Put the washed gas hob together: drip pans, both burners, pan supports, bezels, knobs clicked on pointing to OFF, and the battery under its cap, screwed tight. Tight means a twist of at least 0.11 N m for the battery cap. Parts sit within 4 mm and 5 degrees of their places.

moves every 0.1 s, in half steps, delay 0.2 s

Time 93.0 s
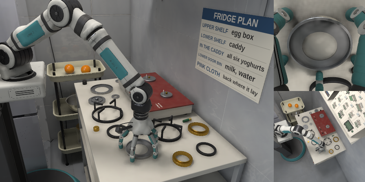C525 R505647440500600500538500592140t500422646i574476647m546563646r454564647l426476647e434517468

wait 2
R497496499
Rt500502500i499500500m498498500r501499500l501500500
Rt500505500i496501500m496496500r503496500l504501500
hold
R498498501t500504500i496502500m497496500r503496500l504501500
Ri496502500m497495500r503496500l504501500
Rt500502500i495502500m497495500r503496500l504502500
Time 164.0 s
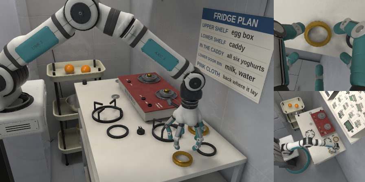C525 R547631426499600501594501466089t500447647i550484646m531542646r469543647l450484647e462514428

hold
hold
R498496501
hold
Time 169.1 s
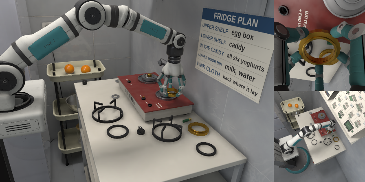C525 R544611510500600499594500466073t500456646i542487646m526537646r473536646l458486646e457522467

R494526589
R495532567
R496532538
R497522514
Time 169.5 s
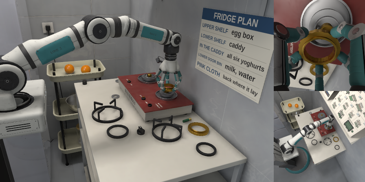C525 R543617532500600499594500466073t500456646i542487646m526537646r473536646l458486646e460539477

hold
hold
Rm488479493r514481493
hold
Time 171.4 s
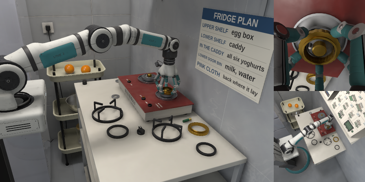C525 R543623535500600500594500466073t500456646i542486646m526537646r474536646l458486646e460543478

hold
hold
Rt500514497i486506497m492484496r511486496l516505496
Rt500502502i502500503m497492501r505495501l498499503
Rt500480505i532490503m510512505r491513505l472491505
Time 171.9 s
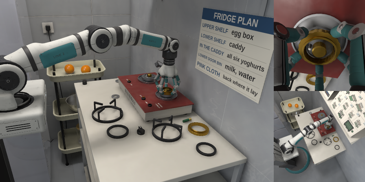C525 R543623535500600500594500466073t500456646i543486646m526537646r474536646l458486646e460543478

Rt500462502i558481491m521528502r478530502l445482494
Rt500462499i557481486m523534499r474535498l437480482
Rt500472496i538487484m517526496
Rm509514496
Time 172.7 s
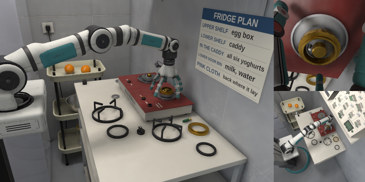C525 R543624535500600500594500466158t500412648i609465633m552572647r448572646l389464631e460543478

R498494497t500509499m496494500r504494500
R500488493500502500500t500512500m494492500r506492500
R502484485500504500500t500510500m494492500r506491500
R504484476500506500500t500508500m494492500r506491500
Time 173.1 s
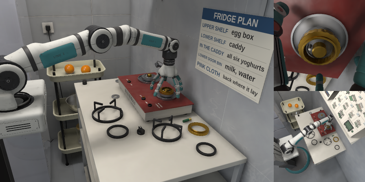C525 R543623534500600500594500466151t500418647i612463629m549568647r451568647l387464629e460542478

R508484467502510499500t500505500m494491500r506491500
R511484460502512499500t500504500m493491500r507491500
R512486455500514500500t500505500m493491500r507491500
R514490451500514500500t500506500m493491500r507491500
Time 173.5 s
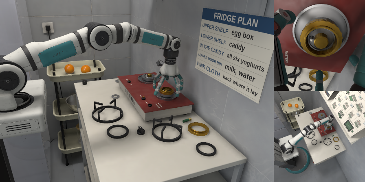C525 R545620529500600500592500460127t500427647i612463629m542558647r458557647l387464629e460536474

R514490451500514500500t500507500m493491500r507490500
R514492451500516500500t500508500m493490500r507490500
R514494451500516500500t500508500m493490500r507490500
R514496451500514500500t500509500m493490500r507490500
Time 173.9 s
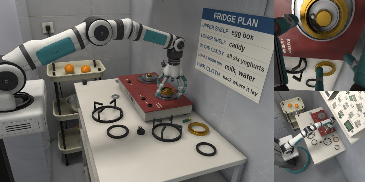C525 R548618519500600500587500450105t500435647i613463629m534547647r466547647l387464629e461532469

R514496451500514500500t500508500m493490497r507490496
R514494451499516498500t500509500m493490493r507490492
R514496451499516498500t500509500m493491489r507491489
R513496449500514500500t500510499m494491488r506492489
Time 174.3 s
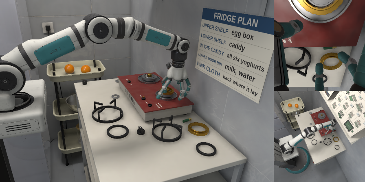C525 R552618508500600500580500440078t500445647i613463629m526535645r475535645l387464629e462529464

R514496451500514500500t500511495m494492492r506492493
R514498451500516500500t500512491m494491496r506491497
R514498451500516500500t500511489m494492499r506492499
R514498451500516500500t500510490m497496499r503495499
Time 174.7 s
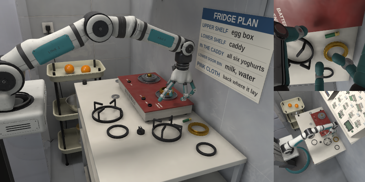C525 R555617498501600500572500431052t500458644i613463629m518525633r483524633l387464629e464527460

R514498451500514500500t500510494m497496500r502497500
R514498451500514500500t500509497r501498500
R514498451500514500500t500507499
R514498451500516500500t500506500
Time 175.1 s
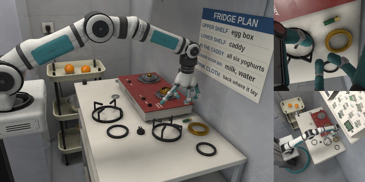C525 R559617487500600500564500423033t500471633i613463629m513518633r487518633l387464629e465527455

R512498452500516500500t500502499m499499499r501499499
R512498452500514500500t500504498i498501502m498497498r502497498l503500502
R514498451500514500500t500502500i501500500m500501500r500501500l500499500
R514498451500516500500m501501501r500501501
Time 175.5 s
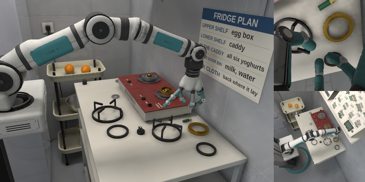C525 R562617477500600500554500416027t500477632i612463629m512517632r488517632l387464629e467527450

R514498451499516498500l499500499
R514500451499514498500
R512500452500514500500
R512502452500516500500
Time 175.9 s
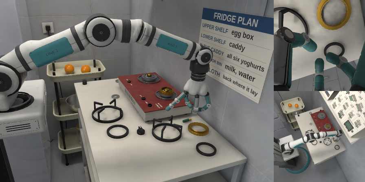C525 R565618466501600500544499410026t500479632i613463629m512517633r488517633l388463629e469529445

R515504453500516500500
R513506454500514500500
R513508454500514500500
R513510454500514500500
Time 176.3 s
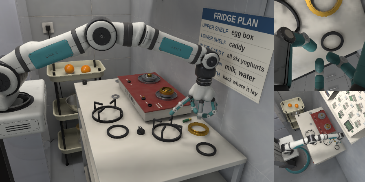C525 R569619455500600500533500406026t500479632i613463629m512517633r488517633l388463629e471532441

R513512454500514500500
R512514455500514500500
R510518456499514498500
R511522460499514498500
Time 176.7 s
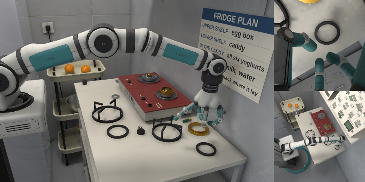C525 R572621445500600500522500403026t500479632i613463629m512517633r488517633l388463629e473537436

R510528463500512500500
R509532466500510500500
R508536471500508500500
R507538477499508498500
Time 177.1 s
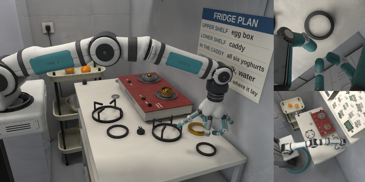C525 R575627437500600500512500401026t500479632i613463629m512517633r488517633l388463629e475544432

R502540485
R499534491500502500500
R499528494500502500500
R498520497
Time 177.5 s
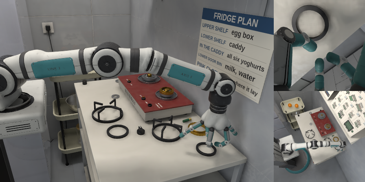C525 R576636432500600499508499400026t500479632i613463629m512517633r488517633l388463629e477552431

R499512498
R497506499
hold
hold
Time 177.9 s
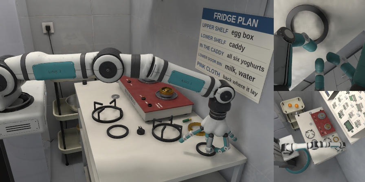C525 R576641431500600499507499400026t500479632i613463629m512517633r488517633l388463629e477554431

hold
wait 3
R497498502
hold
hold
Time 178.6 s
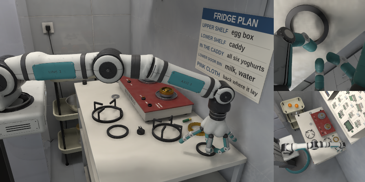C525 R576641432500600499507499400026t500479632i613463629m512517633r488517633l388463629e477554431

hold
R497510502
R497522502502500499500
R498530501
R497532499
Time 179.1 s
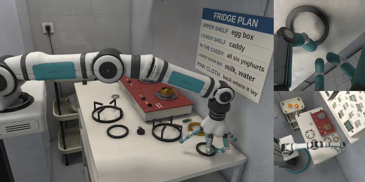C525 R576643432500600500507500400026t500479632i613463629m512517633r488517633l388463629e477555431

R496530500
R497520499t500502500m499498499r501498499
R497512499t500505500m497496499r503495499
Rm497496500r503495500
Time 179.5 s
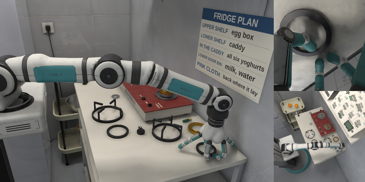C525 R576650432500600500507500400026t500479632i613463629m512517633r488517633l388463629e478561431

Rt500505500m497496500
Rt500504500m497496500r503496500
Rt500504500m497496500r503496500
Rt500504500m497496500r503496500
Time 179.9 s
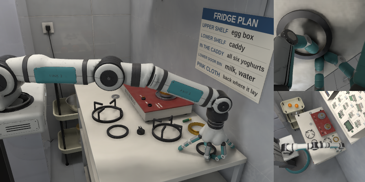C525 R576651432500600500507500400015t500485632i613463629m509513632r491512632l388463629e478561431

Rt500504500m497496500r503496500
Rt500499500m497496500r500501500
Rt500502498i499500501m498498498r502498498
Rt500508493i495501504m496495494r505494494l503501503
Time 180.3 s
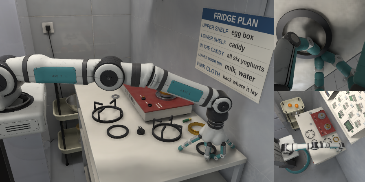C525 R577650432501600500507500400007t500488633i613463629m507509633r493509633l388463629e478561431

Rt500514489i494502505m493491490r508490490l505502505
Rt500514489i494502505m492490490r508489490l506502505
R496498500i494502505l506502505
R496486500i494502505l506502505
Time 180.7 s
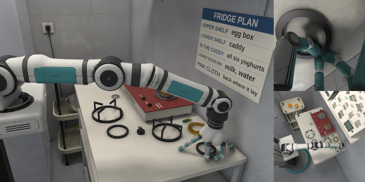C525 R577651432500600500507500400006t500489632i608465633m507509632r493509632l391465632e478561431

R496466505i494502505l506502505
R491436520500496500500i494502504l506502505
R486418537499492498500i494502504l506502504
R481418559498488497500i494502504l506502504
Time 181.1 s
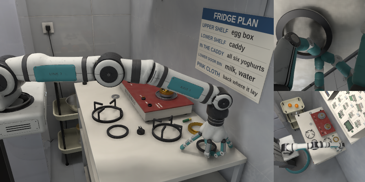C525 R576644434500600500508500400006t500489632i602467638m506509632r493509632l397467638e477554432

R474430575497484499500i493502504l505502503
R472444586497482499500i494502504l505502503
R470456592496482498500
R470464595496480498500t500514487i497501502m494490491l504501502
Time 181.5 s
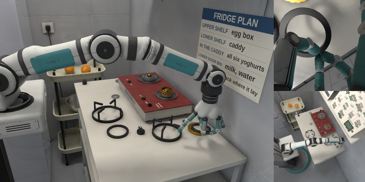C525 R571628450502600498520498402005t500489633i595469643m506508632r494508632l403469642e473537440

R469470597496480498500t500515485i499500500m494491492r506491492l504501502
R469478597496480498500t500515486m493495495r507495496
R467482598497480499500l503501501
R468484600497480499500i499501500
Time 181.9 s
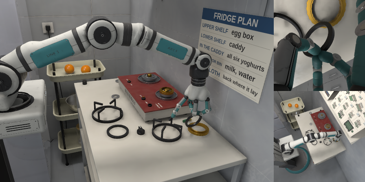C525 R565622472505600495535494406000t500490634i592470644m506502626r495501626l408470644e468529450

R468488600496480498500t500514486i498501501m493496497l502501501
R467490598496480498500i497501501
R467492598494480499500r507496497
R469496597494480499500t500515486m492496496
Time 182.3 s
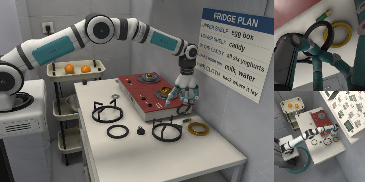C525 R559620495507600493549490413000t500490634i591471644m506502627r495501627l410471645e464529461

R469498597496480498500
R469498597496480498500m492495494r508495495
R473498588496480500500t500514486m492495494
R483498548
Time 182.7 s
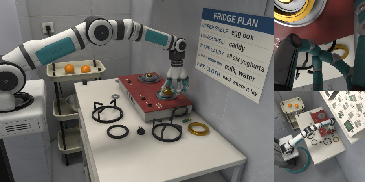C525 R552619518510599490561486422000t500491633i589471645m506502628r494502628l411471645e461535473

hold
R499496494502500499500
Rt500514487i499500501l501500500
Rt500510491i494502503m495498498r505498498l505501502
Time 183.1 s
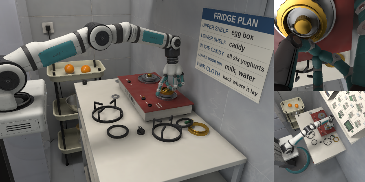C525 R551619524510599489565485426000t500491633i589471645m506502628r494502628l411471645e460539476

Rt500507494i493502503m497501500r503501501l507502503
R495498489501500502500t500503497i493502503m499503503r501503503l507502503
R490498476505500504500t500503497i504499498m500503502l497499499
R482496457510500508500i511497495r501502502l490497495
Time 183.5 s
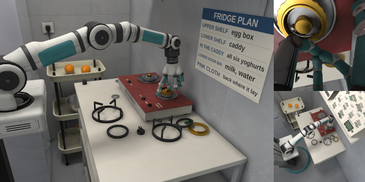C525 R550619524509599489565486426000t500492634i583473648m506503630r494503629l416473648e460538476

R476496439515500512500i514496493l486496493
R478496443512500511500i512496494l488496494
R483498458508500509500i508497495l491497495
R489500479i505498497m498500500
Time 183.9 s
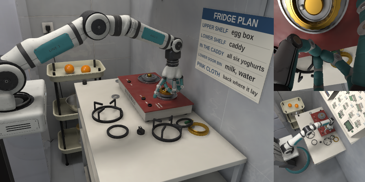C525 R546619513502600498566497425000t500492633i595469642m507505631r494505631l405469642e459525468

R495498492501500502500i503499498
Rl498499499
Ri502500499
hold
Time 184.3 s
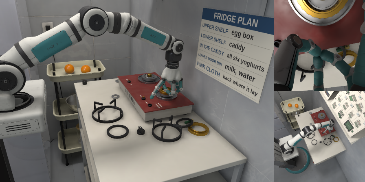C525 R545619511500600500566500425000t500492633i600467639m507505632r494505631l399467639e459523466

Ri501500499l498499498
R500498496l497499497
Rr502500500l497499498
R500498496l501500500
Rm497500499
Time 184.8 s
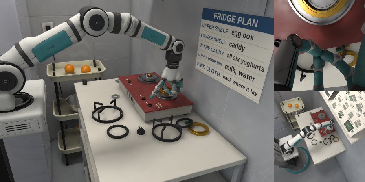C525 R545619511500600500566500425000t500492633i601467638m507505632r494505632l395466636e459524466

Rl501500500
Rl501500500
Rt500499500m499501500r501501501
Rt500485508i502499498m508514510r491515510l498500499
Rt500444516i506498495m531546518r468547518l494498495
Rt500413506i510497492m553576505r446576505l491497492
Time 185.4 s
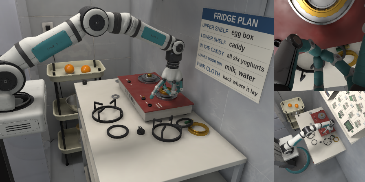C525 R545619510500600500566500425005t500489634i602467638m508508634r493507634l398467638e459524466

Rt500414490i509497492m553574489r447574489l491497492
Rm536551479r468546484
Rt500472484m518525482r482525482
Rt500488491i502499499
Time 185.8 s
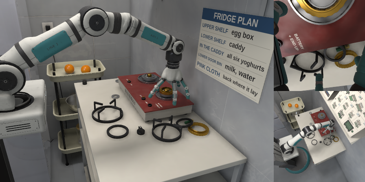C525 R545619510500600500566500425158t500395636i611464630m562585638r438585638l389464630e459524466

hold
hold
R502498492t500502502i497501502m499498501r502498501l503501502
R507498484502496499500t500506505i493502504m496495504r504494504l506502504
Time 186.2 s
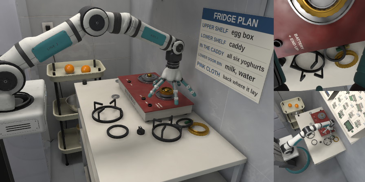C525 R545619510500600500566500425158t500384627i613463628m569595629r431595629l388463629e459524466

R514498473502492499500t500509508i490503506m494492506r506492506l510503506
R520498461500490500500t500511509i489503507m493491507r506492507l511504507
R527498450500488500500t500512509i489504508m493490508r507491508l511504508
R529500441500486500500t500512508i490503507m493491507r507491507l511504508
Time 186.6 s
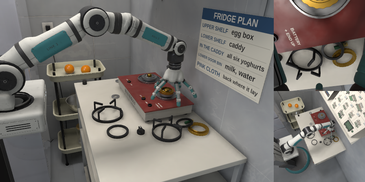C525 R548619505500600500570500429158t500392635i604466635m564588635r436587635l397466634e460524463

R530500439500486500500t500511507i490503507m494491507r507491507l511504508
R533500439500486500500t500510506i490503506m494491507r506491506l511504507
R533502439500486500500t500508504i489504506m494492506r506492505l511504505
R533504439500484500500t500507502i489504504m493491504r506492503l511504503
